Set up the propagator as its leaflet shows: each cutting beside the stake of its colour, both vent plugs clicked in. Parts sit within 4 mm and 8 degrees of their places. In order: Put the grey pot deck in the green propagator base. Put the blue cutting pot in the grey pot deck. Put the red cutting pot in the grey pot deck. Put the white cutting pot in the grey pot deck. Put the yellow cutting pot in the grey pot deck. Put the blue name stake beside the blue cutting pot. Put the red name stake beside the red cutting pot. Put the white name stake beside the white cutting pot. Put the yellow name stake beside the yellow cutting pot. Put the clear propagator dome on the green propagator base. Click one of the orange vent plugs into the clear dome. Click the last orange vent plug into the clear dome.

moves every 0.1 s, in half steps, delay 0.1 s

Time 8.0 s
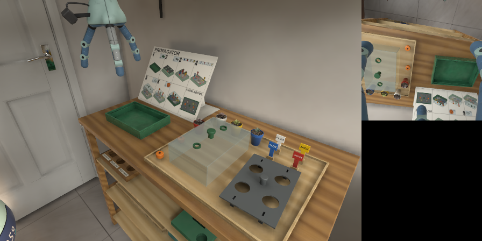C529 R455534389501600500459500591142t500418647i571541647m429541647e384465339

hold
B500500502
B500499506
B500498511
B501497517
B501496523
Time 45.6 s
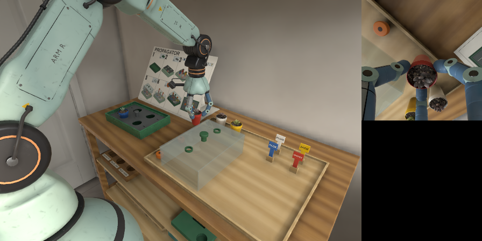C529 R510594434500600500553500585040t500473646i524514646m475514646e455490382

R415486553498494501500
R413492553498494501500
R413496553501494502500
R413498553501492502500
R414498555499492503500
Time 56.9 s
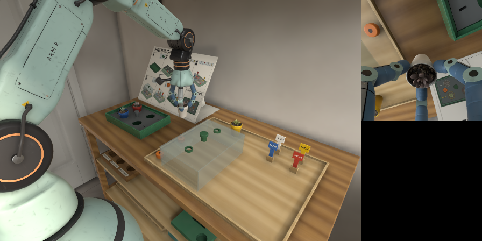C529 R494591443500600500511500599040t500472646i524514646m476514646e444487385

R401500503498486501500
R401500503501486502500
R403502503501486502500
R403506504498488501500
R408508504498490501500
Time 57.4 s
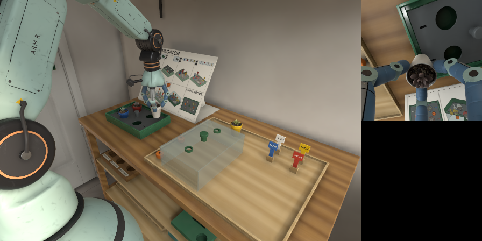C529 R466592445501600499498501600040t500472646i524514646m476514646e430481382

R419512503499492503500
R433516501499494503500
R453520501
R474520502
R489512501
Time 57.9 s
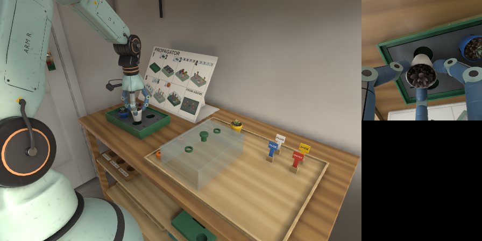C529 R451596445500600499493501600040t500472646i524514646m476514646e423481382

Ri489492496m511494496
hold
hold
R502506499503500501500
R502510499
R499516498502500499500
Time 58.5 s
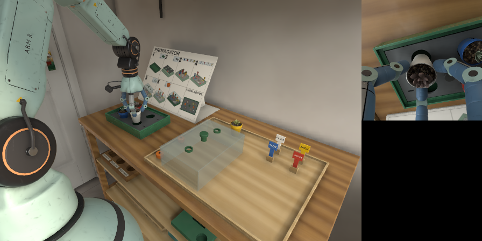C529 R450597445499600500493500600040t500472646i524513646m476514646e423481383

R499520498
R500522500
R500524500
R500522500
R500516500
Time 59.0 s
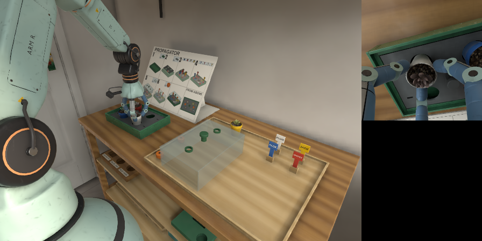C529 R450603445500600500493500600040t500472646i524513646m476514646e424483386

hold
R500502500
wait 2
Rt500504499i494497498m505496498
Rt500501500i499500500m501500500
Rt500498500i502501500m498501500
Rt500496500i504502500m497502500
Rm497502500
hold
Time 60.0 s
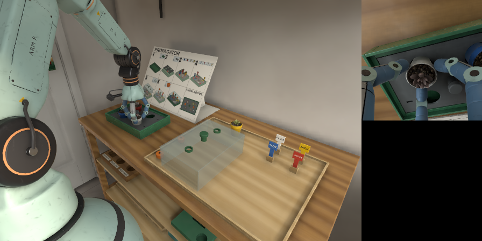C529 R450605445500600500493500600046t500469646i527515647m474516646e424484386

Rt500499500i502501500m498501500
Rt500499500
Ri501501500
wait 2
R500476500t500496500i503502500m497501500
R504452498
R518436495500502500500
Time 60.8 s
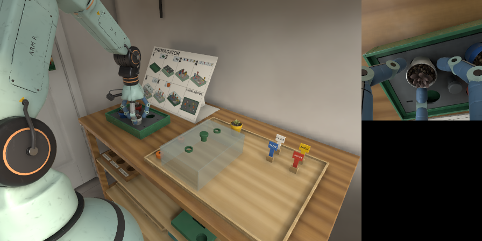C529 R450603445500600500493500600052t500466646i530517647m471517646e424483385

R539432493
R564446490500504500500
R587466485500506500500
R596482485498508501500
R596490482498508501500
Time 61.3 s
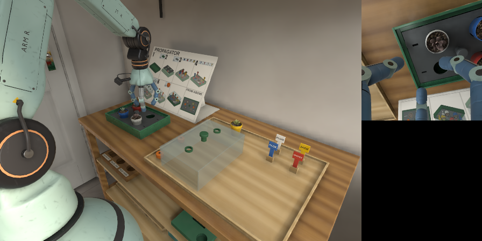C529 R464588442500600501496499600058t500463646i532518647m468518646e428478378

R598496481499510498500
R598498481501510497500
R598500481499510498500
R601500482499510498500
R599500483499510498500
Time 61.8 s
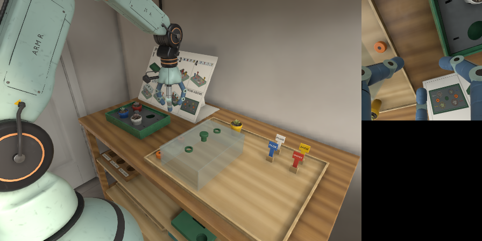C529 R493586437499600500506500600058t500463646i532518647m468518646e444483380

R596500482500510500500
R596500482502510499500
R598502481501510497500
R596502482499508498500
R598504481499508498500
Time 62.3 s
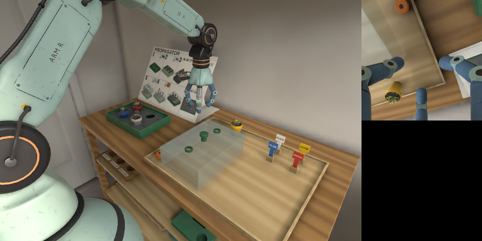C529 R521587431499600500515500599058t500463646i532518647m468518646e461492381

R596506482499508498500
R593510484501508497500
R584514484
R568518488502504499500
R546520492500502500500
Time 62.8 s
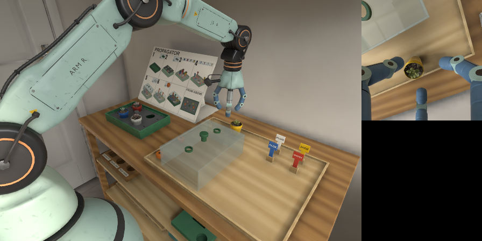C529 R544589427500600500521500598058t500463646i532518647m468518646e474502380

R525522496
R510514497
R502504499
hold
R500500500
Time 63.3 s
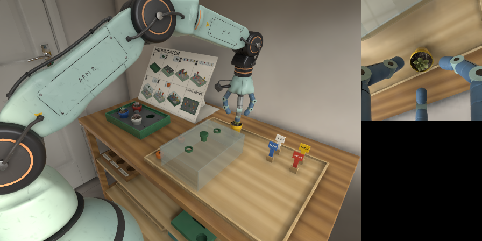C529 R551593426500600500522500598058t500463646i532518647m468518646e480509380

R500502500
R500514500
R500530500
R500540500
R500540500
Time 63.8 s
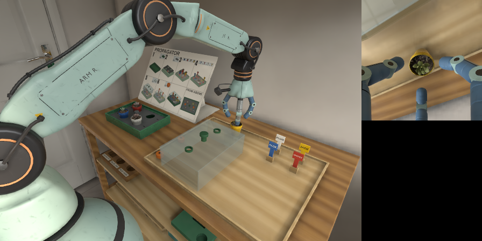C529 R551598426500600500522500598058t500463646i532518647m468518646e481511381

R500534500
R500524500
R500512500
hold
hold
